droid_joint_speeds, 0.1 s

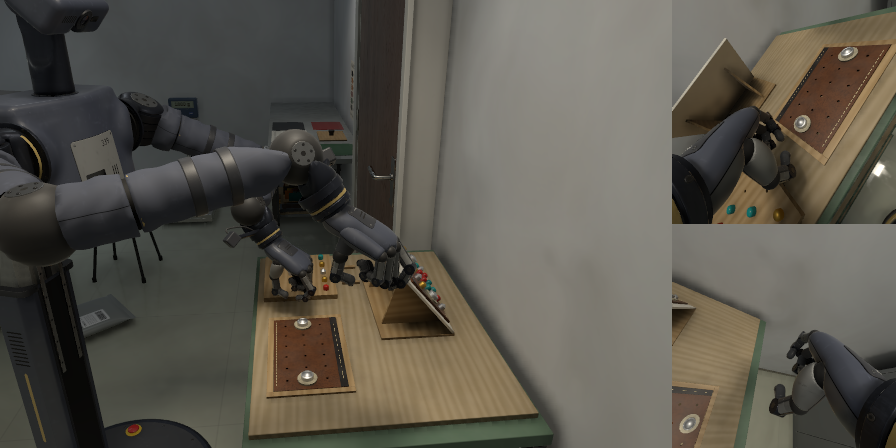R joints 92 37 -82 75 -114 70 -140, 701 -221 254, 0 0 -100, 100 0 0, 28, tips 16 17 107, 16 77 108, 6 43 74, -10 40 66, -21 39 59. L joints 62 32 -85 113 28 -79 75, 499 48 48, 0 0 -100, -99 15 0, 8, tips 17 -30 105, 18 -63 107, 7 -43 73, -10 -40 65, -21 -39 59. Torso joints 738. Base. Camera 782 -857 625, -19 90 -39, 98 21 1

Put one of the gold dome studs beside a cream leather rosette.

[0.00, 0.00, 0.00, 0.00, 0.00, 0.00, -0.01, 0.70, 0.000, 0.000, 0.000, 0.000, 0.000, 0.000, 0.000, 0.000, 0.000, 0.000, 0.000, 0.000, 0.000, 0.000, 0.000, -0.10, 0.57, -0.10, 0.63, -0.14, 0.01, 0.13, 0.89, 0.001, -0.009, 0.011, -0.007, -0.010, 0.003, 0.000, 0.000, 0.000, 0.000, 0.000, 0.000, 0.000, 0.000, 0.000, -0.001, 0.000, 0.000, 0.00]
